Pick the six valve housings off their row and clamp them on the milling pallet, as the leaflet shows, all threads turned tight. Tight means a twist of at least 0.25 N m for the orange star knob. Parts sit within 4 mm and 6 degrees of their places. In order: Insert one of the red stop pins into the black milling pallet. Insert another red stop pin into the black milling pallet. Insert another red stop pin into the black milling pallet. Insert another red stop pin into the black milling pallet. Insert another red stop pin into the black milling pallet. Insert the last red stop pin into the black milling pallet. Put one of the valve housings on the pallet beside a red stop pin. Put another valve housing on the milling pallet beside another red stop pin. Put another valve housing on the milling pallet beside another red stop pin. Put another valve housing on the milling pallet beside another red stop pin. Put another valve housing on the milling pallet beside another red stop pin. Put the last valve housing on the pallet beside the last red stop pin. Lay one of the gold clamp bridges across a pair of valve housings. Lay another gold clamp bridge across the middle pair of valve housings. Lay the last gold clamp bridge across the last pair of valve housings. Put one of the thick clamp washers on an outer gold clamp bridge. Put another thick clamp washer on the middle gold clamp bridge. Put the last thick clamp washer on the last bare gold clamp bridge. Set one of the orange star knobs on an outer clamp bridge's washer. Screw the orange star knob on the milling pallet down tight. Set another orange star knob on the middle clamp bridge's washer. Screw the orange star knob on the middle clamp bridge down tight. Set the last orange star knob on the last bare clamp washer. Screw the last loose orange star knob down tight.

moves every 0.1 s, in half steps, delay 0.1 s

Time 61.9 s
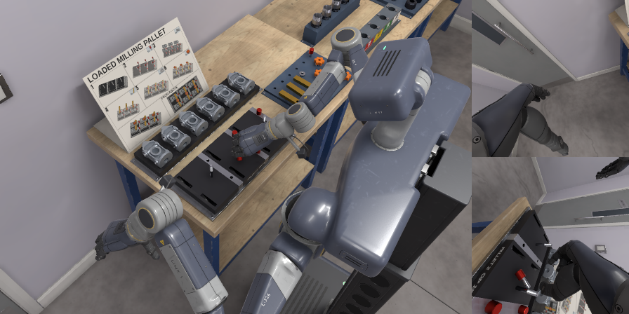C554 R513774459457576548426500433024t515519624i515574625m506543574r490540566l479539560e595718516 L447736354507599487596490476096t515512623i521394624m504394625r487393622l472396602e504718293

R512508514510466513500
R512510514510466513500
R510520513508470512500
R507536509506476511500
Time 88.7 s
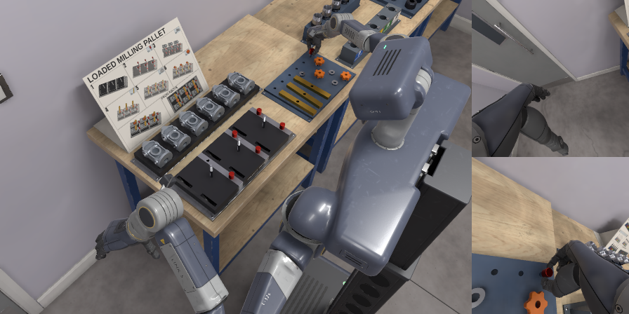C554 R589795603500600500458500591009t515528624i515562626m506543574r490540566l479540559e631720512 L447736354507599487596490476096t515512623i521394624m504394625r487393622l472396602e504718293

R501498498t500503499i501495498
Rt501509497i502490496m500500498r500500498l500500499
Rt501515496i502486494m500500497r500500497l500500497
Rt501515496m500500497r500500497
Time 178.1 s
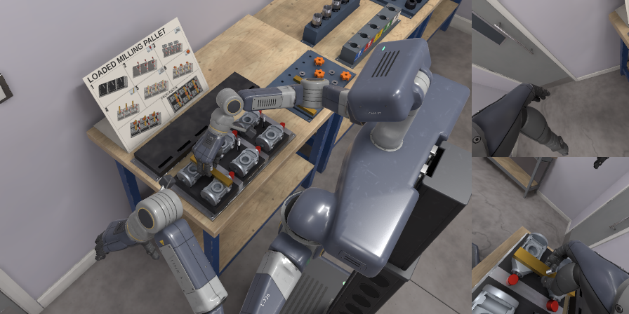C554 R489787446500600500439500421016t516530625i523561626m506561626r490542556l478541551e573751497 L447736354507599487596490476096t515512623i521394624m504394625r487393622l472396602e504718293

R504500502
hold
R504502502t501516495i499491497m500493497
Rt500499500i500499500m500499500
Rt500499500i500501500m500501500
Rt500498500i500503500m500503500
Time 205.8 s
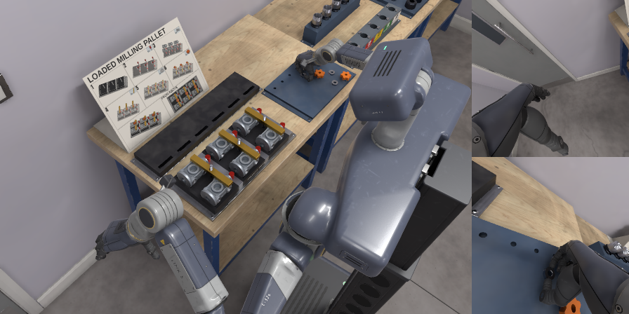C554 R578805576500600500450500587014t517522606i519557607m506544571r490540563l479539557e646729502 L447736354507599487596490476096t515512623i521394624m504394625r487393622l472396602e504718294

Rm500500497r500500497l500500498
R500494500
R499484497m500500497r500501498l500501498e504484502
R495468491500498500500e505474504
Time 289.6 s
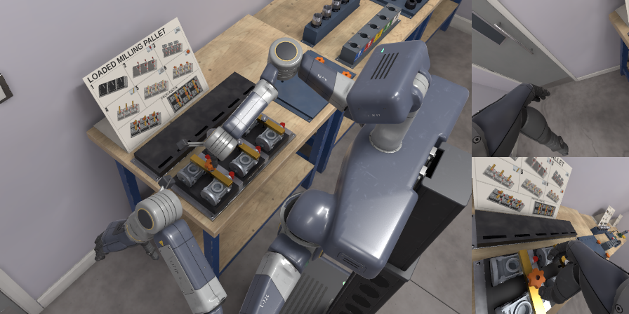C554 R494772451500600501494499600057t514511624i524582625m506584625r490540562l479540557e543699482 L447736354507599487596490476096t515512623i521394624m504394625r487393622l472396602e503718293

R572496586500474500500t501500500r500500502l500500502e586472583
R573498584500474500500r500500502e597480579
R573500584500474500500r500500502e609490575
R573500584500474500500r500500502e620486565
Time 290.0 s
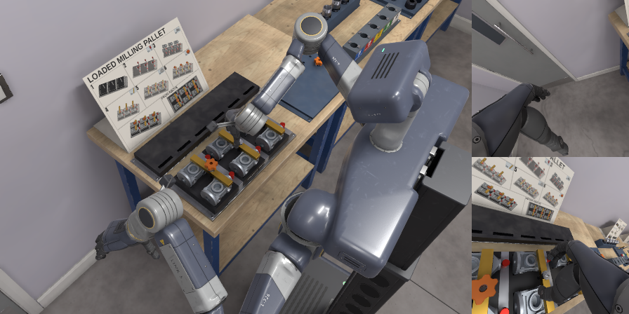C554 R509771470500600500475500597057t515511624i524583625m506583625r490540564l478539559e562693500 L447736354507599487596490475096t515512623i521394624m504394625r487393622l472396602e503718294

R575502583500474500500e632500557
R576504581500474500500e651534554
R576504581500474500500e669560543
R578504582500476500500e672544516
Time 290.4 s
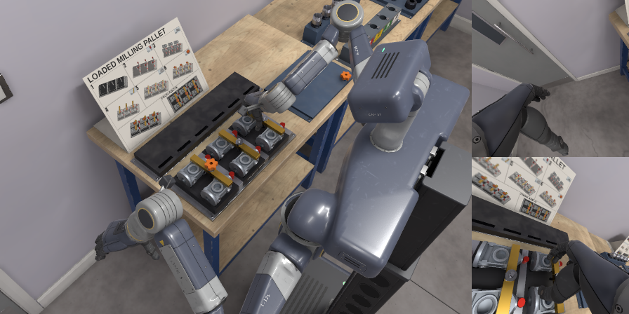C554 R525771487500600500456500590057t515511624i524583625m506583625r490540566l478539560e592695514 L447736354507599487596490476096t515512623i521394624m504394625r487393622l472396602e503718293

R578506582502476501500e667510487
R580508578502474501500e657488464
R580506576500474500500e643480446
R582508577500474500500e628476436
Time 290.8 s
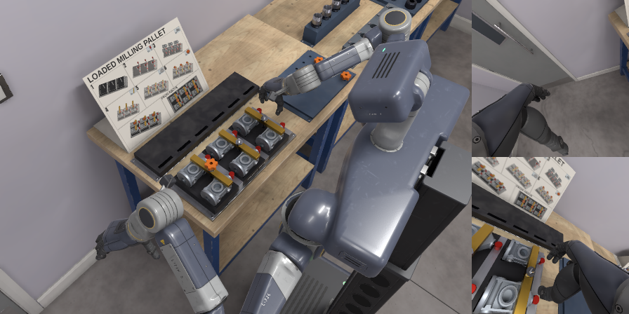C554 R542773505500600500439500579057t515511624i524583625m506583625r490540566l478539560e629699512 L447736354507599487596490476096t515512623i521394624m504394625r487393622l472396602e503718294

R582510577500474500500e601476433
R583510575500474500500e582482435
R581510570500474500500e564490443
R576510566500476500500e553506453
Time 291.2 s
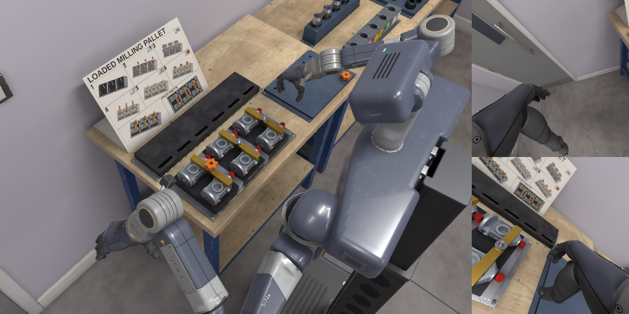C554 R559775522500600500425500566057t515511624i524583625m506583625r490540566l478539560e652694498 L447736354507599487596490476096t515512623i521394624m504394625r487393622l472396602e503718294

R575510563502478501500
R576512561502476501500
R576514561500476500500
R580514563500474500500e527568479
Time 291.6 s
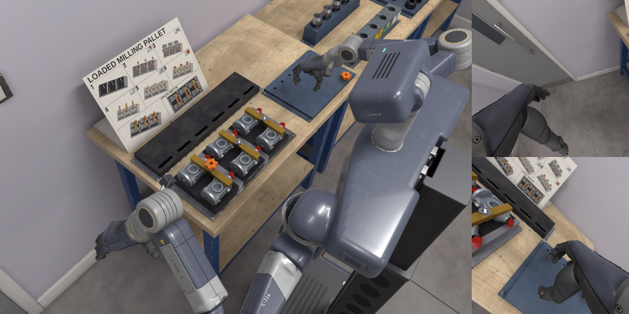C554 R576777536500600500415500552057t515511624i524583625m506583625r490540566l478539560e663699488 L447736354507599487596490476096t515512623i521394624m504394625r487393622l472396602e503718294

R585516565500472500500e510544491
R587516566501472498500e502540501
R587518566503472499500e494548508
R588518564503474499500e483546519
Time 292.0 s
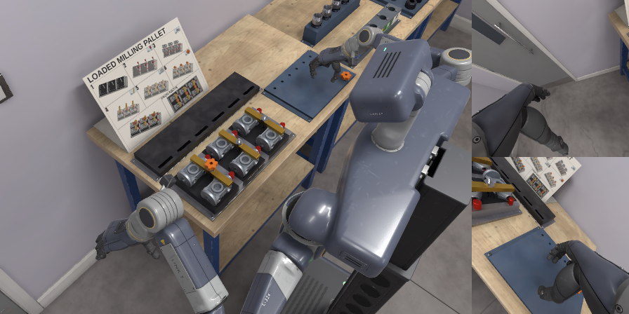C554 R594781550500600500406500535057t515511624i524583625m506583625r490540566l478539560e666712485 L447736354507599487596490476096t515512623i521394624m504394625r487393622l472396602e503718294

R590518565501474498500
R587520561501476498500
R575524552500478500500
R550524535500486500500
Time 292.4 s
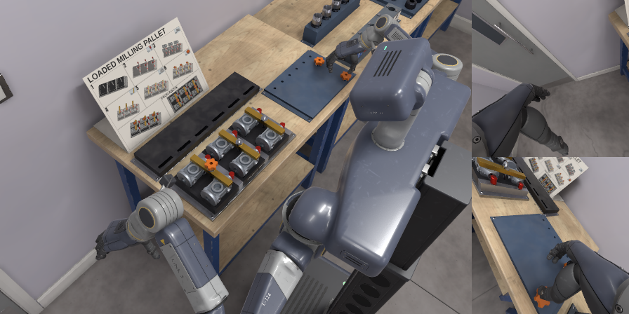C554 R613786564500600500401500516057t515511624i524583625m506583625r490540566l478539560e661721491 L447736354507599487596490476096t515512623i521394624m504394625r487393622l472396602e503718294

R527528518501492498500
R515518506
hold
hold
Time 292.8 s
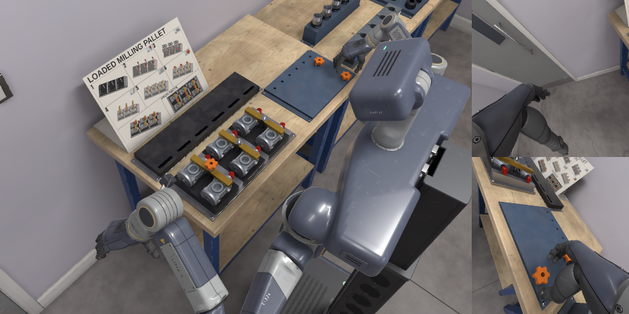C554 R621791570499600500400499509057t515511624i524583625m506583625r490540566l478539560e655725497 L447736354507599487596490476096t515512623i521394624m504394625r487393622l472396602e503718294

R501498498
hold
hold
hold
hold
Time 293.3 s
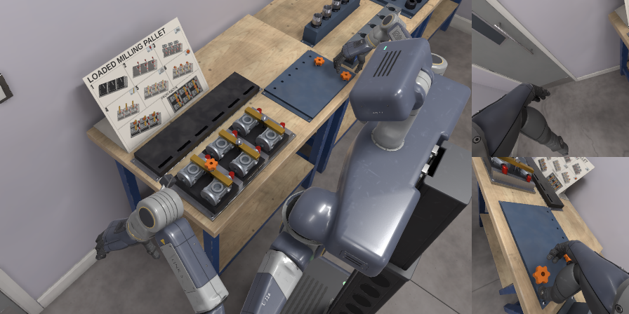C554 R621791570500600500400500509057t515511624i524583625m506583625r490540566l478539560e655725497 L447736354507599487596490476096t515512623i521394624m504394625r487393622l472396602e503718294

hold
R501506498t500505500i500495500m500495500
R499516497
R499522497t500505500i500495500m500495500
R501524498t500504500i500495500m500495500
R503520499t500504500i500495500m500495500
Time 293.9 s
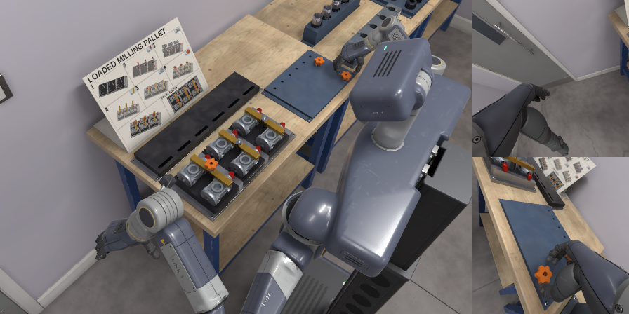C554 R620794570500600500400500509047t515516624i524578625m506578625r490540566l478539560e654727497 L447736354507599487596490476096t515512623i521394624m504394625r487393622l472396602e503718294

R503514499i500495500m500495500
Rt500504500i500495500m500495500
Rt500504500i500495500m500496500
Rt500504500i500495500m500496500
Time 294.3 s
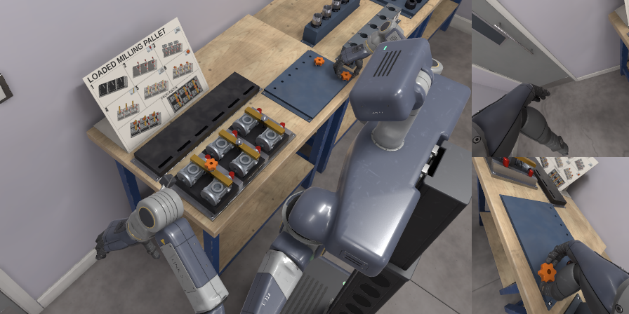C554 R621797570500600500400500509037t515520624i524571625m506572625r490540566l478539560e653729497 L447736354507599487596490476096t515512623i521394624m504394625r487393622l472396602e503718294

Rt500501500i500494500m500495500
Rt500499500i500500499
Rt501508499i499496499m500498499r500500499l500500499
Rt501518496i499494498m500496498r500500497l500500497
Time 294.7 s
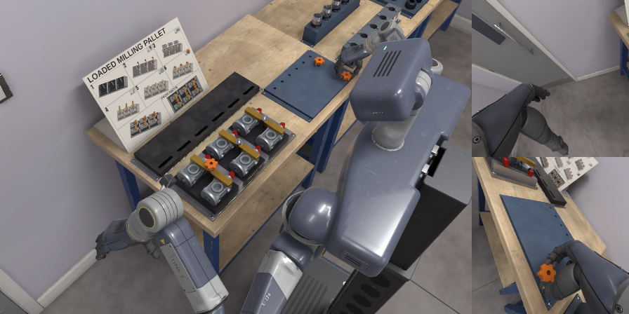C554 R621797570500600500400500509033t515520625i524567626m506567625r490540566l478539560e653729497 L447736354507599487596490476096t515512623i521394624m504394625r487393622l472396602e503718294

Rt502525494i499490498m500493497l501500497
R499496497t502522494i499489497m500491496r500500497
R497484497i498487497m500490496r500500497l501501498
R493470491500498500500r500500497l500500498
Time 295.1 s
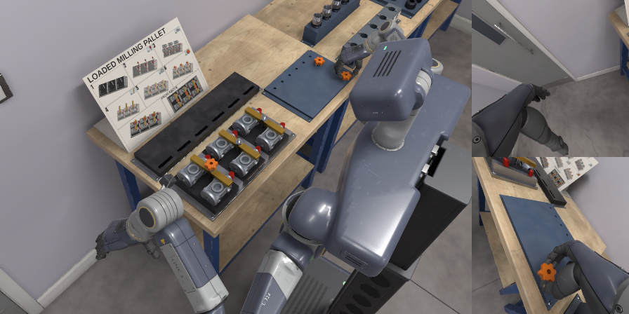C554 R620797570500600500400500509029t515524624i524568625m506568625r490540563l479540557e653729497 L447736354507599487596490476096t515512623i521394624m504394625r487393622l472396602e503718294

R476460474500490500500t501515497i498491498m499493498r500500497l500500498e521474492
R456458457500482500500r500500497l500500498
R440462441500476500500l500501498
R431466433500472500500r500501498l500501498e517482486
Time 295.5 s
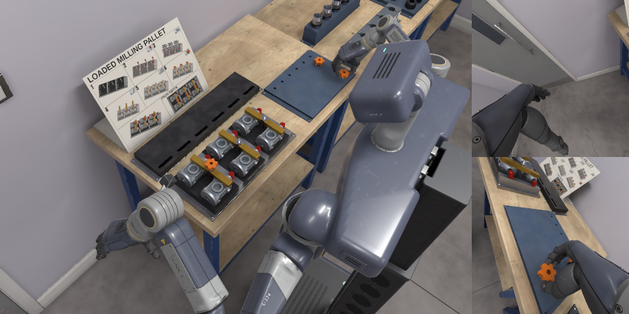C554 R615790565500600500400500502030t515523624i523568626m506568625r490540559l479540554e657724495 L447736354507599487596490476096t515512623i521394624m504394625r487393622l472396602e503719294

R425472431499472502500e509484493
R425472431499472502500t502518495i499490497r499501498l500501498e502488501
R425474431499472502500t502520495i499489497m500492497e498488504
R425476431500470500500t501516496i499491498m500494498r499501499e494484508
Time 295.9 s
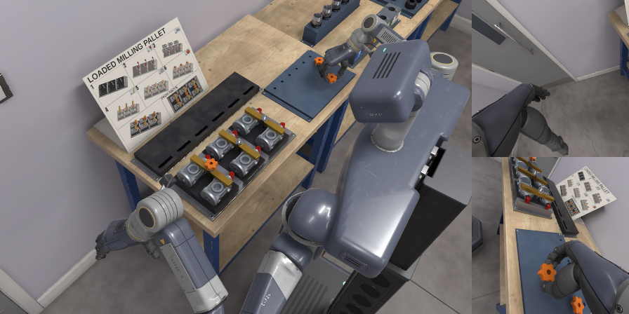C554 R599783550500600501402500480030t515523624i523568626m506567625r490541557l478541552e660721493 L447736354507599487596490476096t515512623i521394624m504394625r487393622l472396602e503718294

R426476429500470500500t501516496m500493498r500502499e487488516
R426476429499470502500t502519495i499489497m500492497e484492517
R425478431497472501500t501516496i499490497m500493497e477490523
R425478431498472499500t501515497m500493498e468490530
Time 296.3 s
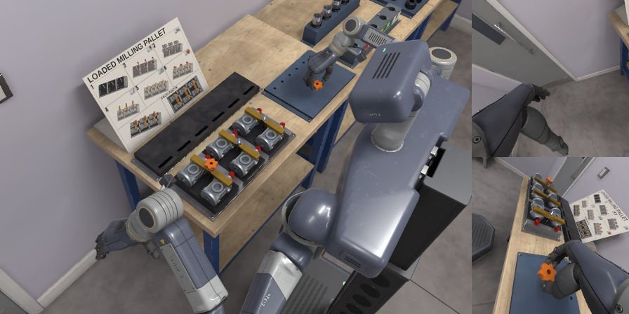C554 R582778535500600501409500459030t515523624i524568626m506568625r490543556l478542551e658718495 L447736354507599487596490476096t515512623i521394624m504394625r487393622l472396602e503718294

R425480431500470500500i499491498m500494498e465492531
R426482429499470502500e460492533
R424484428499470502500e449494537
R424484430500472500500e442494538
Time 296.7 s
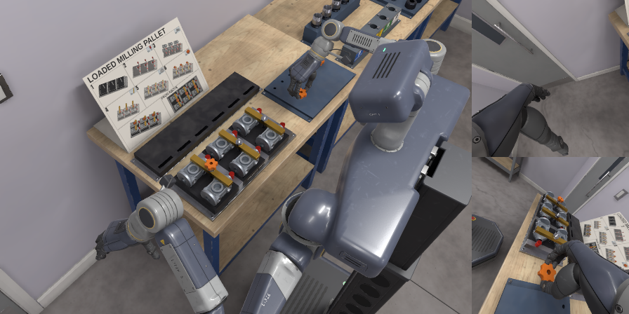C554 R565774520500600500420500440030t515523624i524567626m506567625r490543556l478542551e650716502 L447736354507599487596490476096t515512623i521394624m504394625r487393622l472396602e503718294

R424486430500472500500e433496539
R425486431499470502500e425496537
R426488429499470502500e422498534
R426490429499472502500e410498531
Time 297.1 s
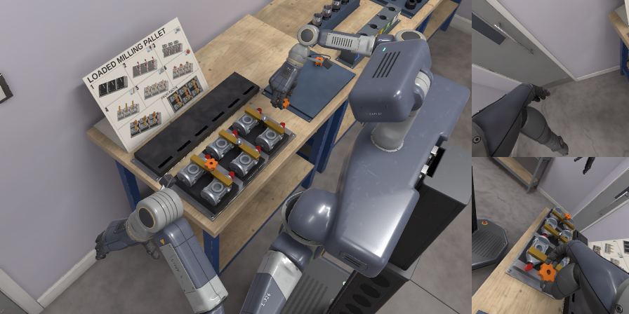C554 R548771505500600500436501423030t515523624i524567626m506567625r490543556l478542551e636714510 L447736354507599487596490476096t515512623i521394624m504394625r487393622l472396602e503718294

R424490428500470500500e406500527
R424490430500470500500e397498521
R424494430499470502500e394498513
R425494431499472502500t502518495i498490497m500493497e394504504
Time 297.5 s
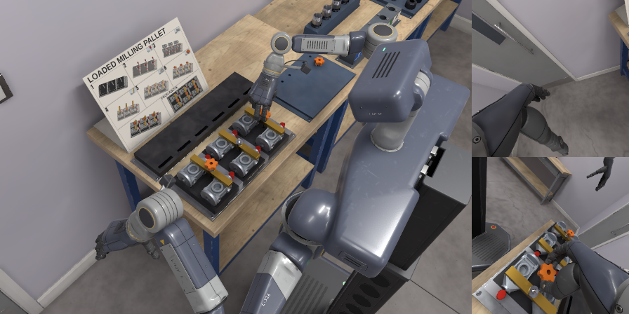C554 R531769490501600500455501411030t515523624i524567626m506567625r490543556l478542551e615714516 L447736354507599487596490476096t515512623i521394624m504394625r487393622l472396602e503718294

R431496433499474502500t502520494i498489497m500492497e395506496
R440500441499476502500t502522494i498488497m500491497e408500491
R460512461502484501500e435510489
R480520480502492501500e468514493
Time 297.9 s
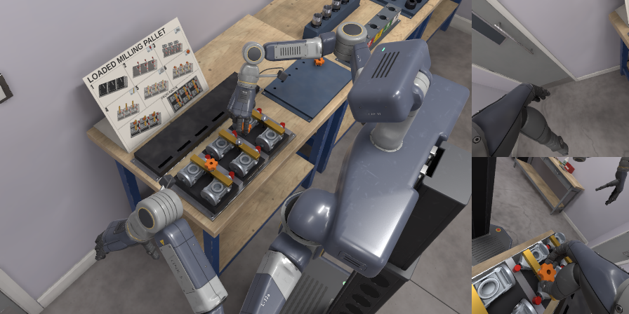C554 R515769475500600500474500403029t515523624i524567626m506567625r490543556l478542551e593714516 L447736354507599487596490476096t515512623i521394624m504394625r487393622l472396602e503718293

R496516494499496502500t502519495i499489497m500492497
R503506499t502515497i499491498m500494498
hold
hold
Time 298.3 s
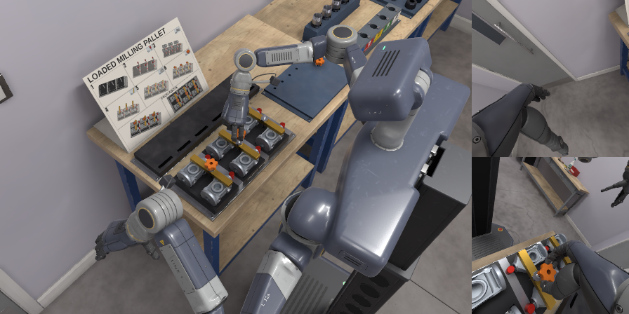C554 R512772473500600500478500402030t515523624i524568626m506567625r490543556l478542551e589716515 L447736354507599487596490476096t515512623i521394624m504394625r487393622l472396602e504718293

hold
hold
hold
R506498501
hold
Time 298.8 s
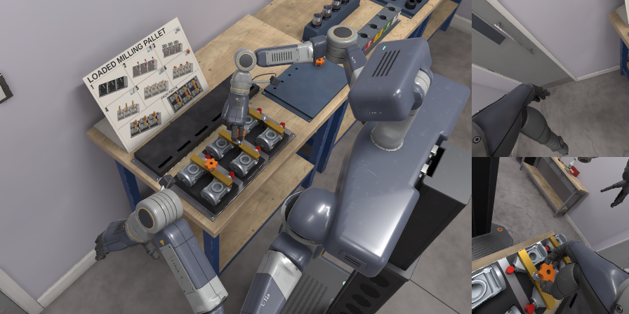C554 R512772473500600500478500402030t515523624i524568626m506567625r490543556l478542551e589716515 L447736354507599487596490476096t515512623i521394624m504394625r487393622l472396602e504718293

hold
hold
R500504500499500497500
R500510500496500494500
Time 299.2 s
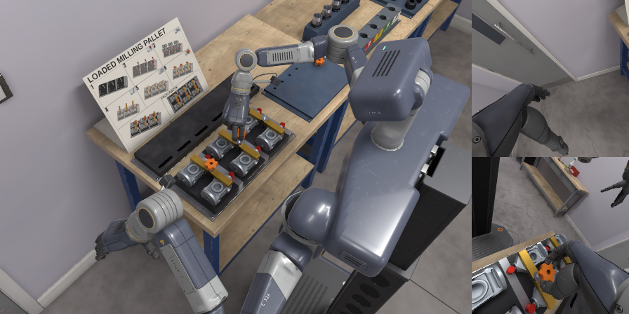C554 R512772473500600500478500402030t515523624i524568626m506567625r490543556l478542551e589716515 L447736354507599487596490476096t515512623i521394624m504394625r487393622l472396602e504718293

R500514500496500494500
R500514500
R503516499501500498500
R504516500
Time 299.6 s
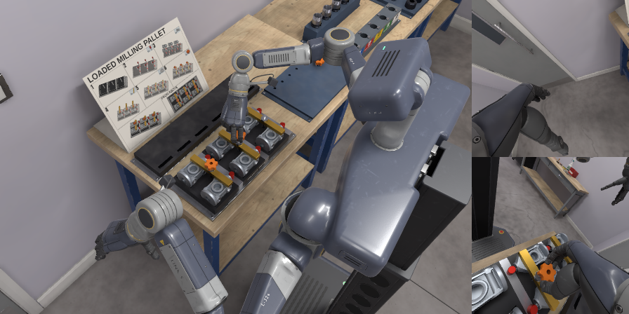C554 R512775473504600498478499402030t515523624i524568626m506567625r490543556l478542551e587718514 L447736354507599487596490476096t515512623i521394624m504394625r487393622l472396602e504718293

R503510499
hold
Rt501518495i498490497m500493498
Rt501521495i498489497
Rt501516496i499491498m500494498
Rt500506499i500497499m500498499
Rt500499500i500501500m500501500
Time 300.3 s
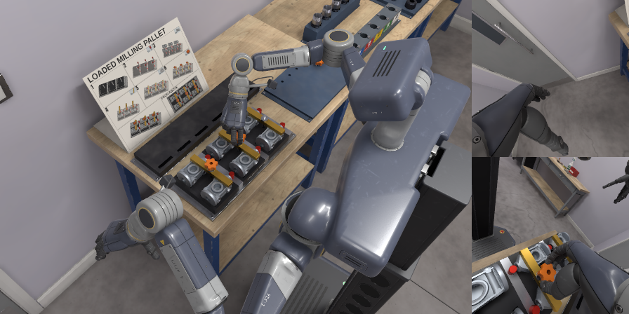C554 R512777473504600498478499402030t515522624i524567626m506567625r490543556l478542551e587719514 L447736354507599487596490476096t515512623i521394624m504394625r487393622l472396602e504718293

R504502502502500505500t500498500i500502500m500502500
R504500500503492508500t500497500i500504500m500504500
R504500500503454508500t500496500i500504500m500504500e463494490
R504500502501412503500i500507500m500506500r500498504l500498504
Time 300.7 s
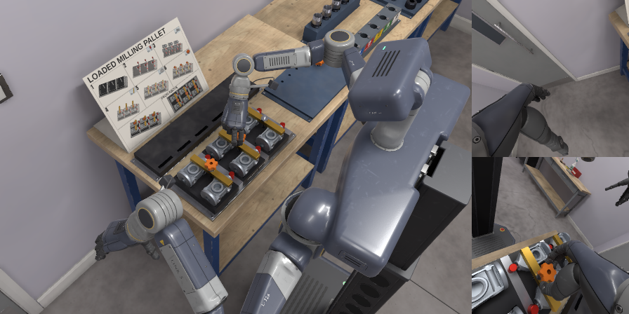C554 R512777473501600500485500401036t515519624i524571626m506570625r490543556l478542551e588719514 L447736354507599487596490476096t515512623i521394624m504394625r487393622l472396602e504718293

R502500501500394500500t500499500i500505500r500499504l500499503e401496462
R501500498501390498500r500498507l501498506
R503498499501390498500e407482449
R504498500501398498500r500500503l500500503
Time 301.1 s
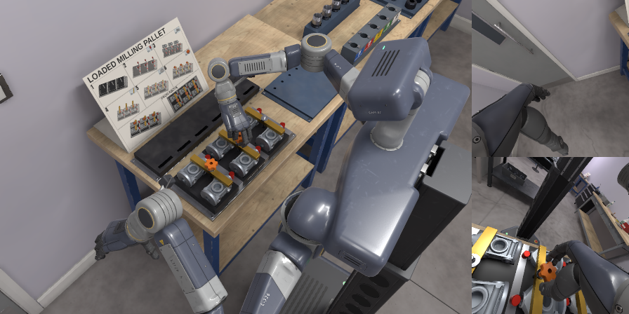C554 R512778473500600500560500420043t515518624i524576626m506575625r490541562l479539556e569718507 L447736354507599487596490476096t515512623i521394624m504394625r487393622l472396602e504718293

R504498502500436500500i500499500r500500502l500500502
Rr500500502l500500502
hold
Rr500500501
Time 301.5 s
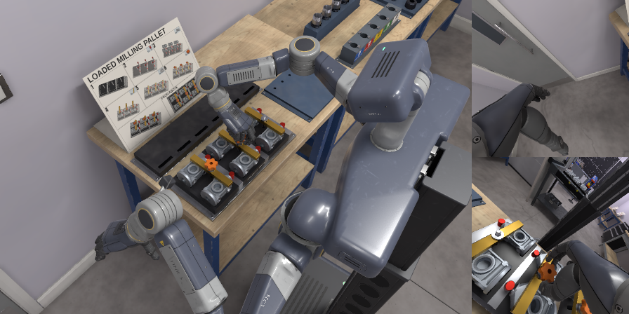C554 R512778473500600500586500448043t515518624i524576626m506576625r490540565l478539559e560716501 L447736354507599487596490476096t515512623i521394624m504394625r487393622l472396602e504718293

Rr500500501
hold
hold
R503498499500498500500e497510497
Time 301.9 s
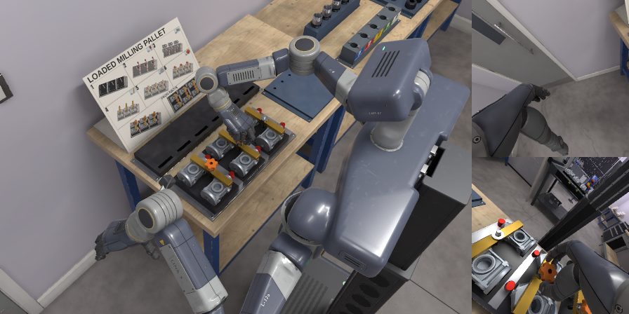C554 R512778473500600500585500448043t515518624i524576626m506576625r490540566l478539559e559716501 L447736354507599487596490476096t515512623i521394624m504394625r487393622l472396602e504718293

Re497522497
R504500502t500505500i500494500m500496500e499524497
Re501512498
Rt500505500i500494500m500496501
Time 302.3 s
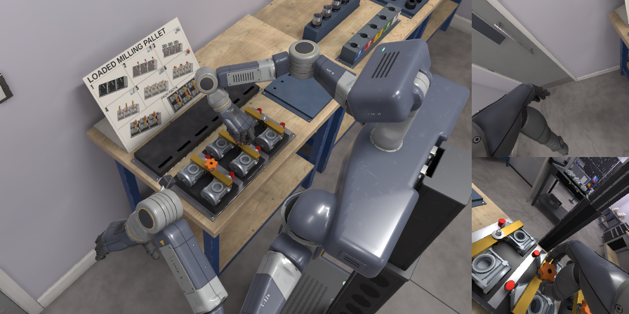C554 R512778473500600500586500449038t515520624i524572626m506573625r490540566l478539559e560719501 L447736354507599487596490476096t515512623i521394624m504394625r487393622l472396602e504718293

Rt500504500i500494500m500496501e498488499
Rt500504500i500498500m500495500
Rt500499500m500494500e498486499
R502500501500514500500t501506499i499494499m500496499e505486504
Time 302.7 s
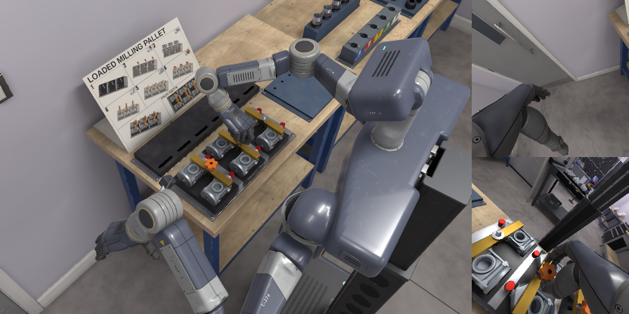C554 R512778473500600500586500449032t515523625i524569626m506570626r490540566l478539559e559718501 L447736354507599487596490476096t515512623i521394624m504394625r487393622l472396602e504718293

R502500501502556501500t501515496i498490497m500494497r500500497l501500498
R502500501501594503500t502522494i498487496m500491495e565516541
R504500502499608502500m499490496r500500497l501500497
R504498502497610501500r500500497
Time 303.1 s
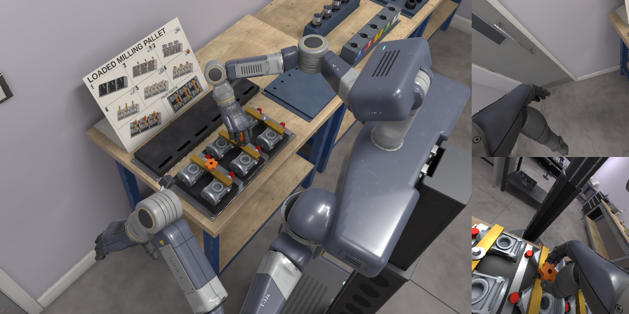C554 R512778473500600501552501415029t514525624i524568626m506569625r490540563l479539558e567718506 L447736354507599487596490475096t515512623i521394624m504394625r487393622l472396602e504718293

R502498501499612502500r500500497l501500498e601520539
R502498501499612502500m500490497r500500497l500500498
R502498501499612502500r500500497l500500498e601500524
R502498501499608502500
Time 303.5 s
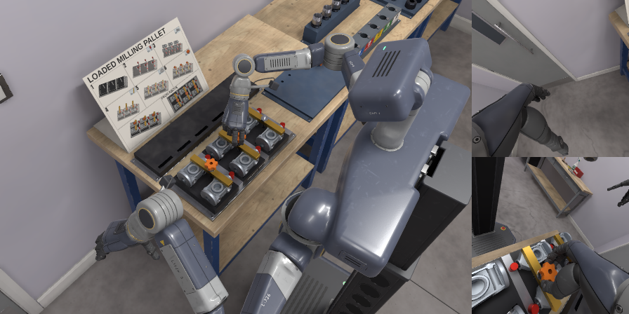C554 R512778473501600501472501404029t514525624i524568625m506568625r490540560l479539555e588722514 L447736354507599487596490476096t515512623i521394624m504394625r487393622l472396602e504718293

R502498501499594502500r500501497l500501498e565468511
R502498501499584502500
R501498503502576501500
R501498503502568501500t503521494r499501499l500501499e506430501
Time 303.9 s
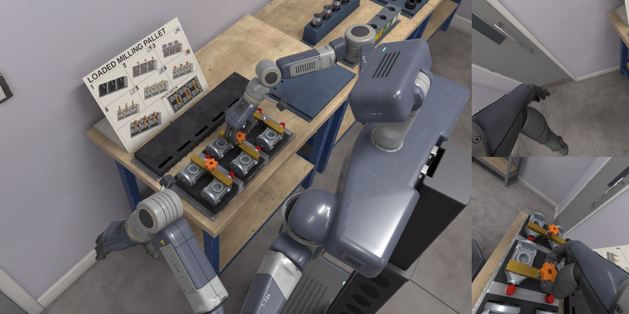C554 R512778473501600500417501445029t514525624i525568625m506568625r490541557l479540552e603716517 L447736354507599487596490476096t515512623i521394624m504394625r487393622l472396602e504718293

R504500502499560502500e491430496
R504500502499558502500
R504500500500562500500r500502499l500501499
R503500499500570500500
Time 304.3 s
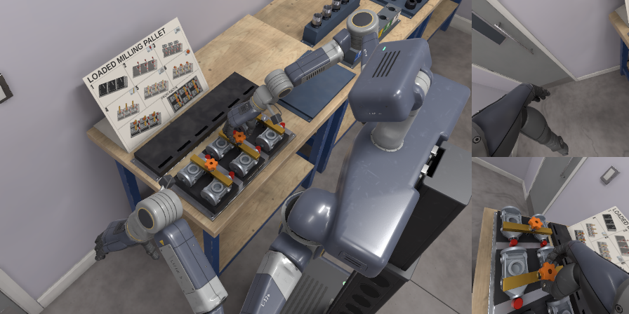C554 R512778473500600500401500487028t515525624i525568625m506568625r490542556l478541552e603703516 L447736354507599487596490476096t515512623i521394624m504394625r487393622l472396602e504718293

R502500501500574500500
R502498501500584500500e437544495
R502498501500600500500e409540484
R502498501502608501500e386532470
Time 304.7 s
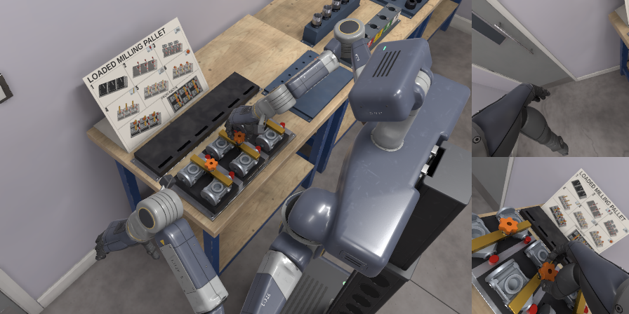C554 R512778473500600500411500545028t515525624i525568625m506568625r490543556l478542551e594711516 L447736354507599487596490476096t515512623i521394624m504394625r487393622l472396602e504718293

R502498501502610501500
R502500501500612500500e392526451
R504500502501612498500e399480447
R504498502501582498500e427460457
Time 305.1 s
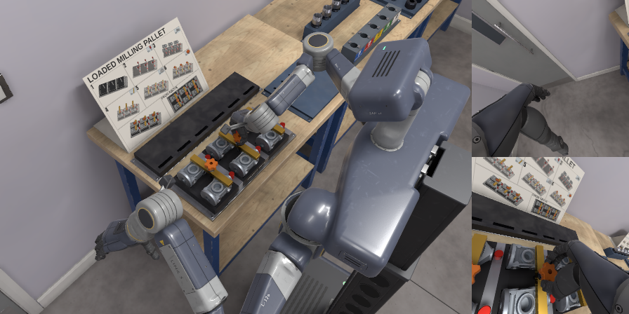C554 R512778473499600500473500596028t514524624i524568625m506568625r490543556l478542551e571718508 L447736354507599487596490476096t515512623i521394624m504394625r487393622l472396602e504718293

R502498501501538498500
R504498502
hold
Rt504520495m500491497
